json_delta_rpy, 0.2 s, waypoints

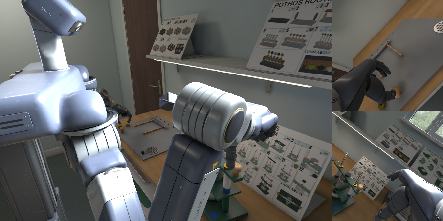R 380 -348 440, 36 24 -90, 84 34 43, 96, tips 15 -12 123, 24 105 124, 7 106 126, -10 40 66, -21 39 60. L 310 679 97, 0 0 -100, -100 8 0, 45, tips 14 -17 124, 23 -77 125, 6 -77 126, -10 -40 66, -22 -39 59. Base. Camera 83 -641 675, 36 86 -37, 91 -40 -6

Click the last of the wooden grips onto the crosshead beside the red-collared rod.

{"right": {"position": {"x": 0.1, "y": -1.1, "z": -0.3}, "rotation": {"roll": 0.1, "pitch": 0.3, "yaw": 0.1}, "thumb": {"thumb_x": 0.1, "thumb_y": -0.1, "thumb_z": 0.0}, "index": {"index_x": 0.0, "index_y": 0.2, "index_z": -0.1}, "middle": {"middle_x": -0.1, "middle_y": -0.8, "middle_z": 0.0}, "ring": {"ring_x": -0.1, "ring_y": 0.2, "ring_z": -0.7}, "little": {"little_x": -0.2, "little_y": 0.4, "little_z": -0.4}}, "left": {"position": {"x": -14.2, "y": 14.7, "z": -7.5}, "rotation": {"roll": 0.0, "pitch": 0.0, "yaw": 0.3}, "grip": 0.46, "index": {"index_x": 1.0, "index_y": 0.8, "index_z": 0.0}, "middle": {"middle_x": -0.1, "middle_y": 0.9, "middle_z": -0.1}, "ring": {"ring_x": -0.1, "ring_y": -0.4, "ring_z": -0.2}, "little": {"little_x": 0.2, "little_y": -0.1, "little_z": 0.0}}, "base": {"forward": 0.1, "left": 0.3, "turn_left": 0.0}}
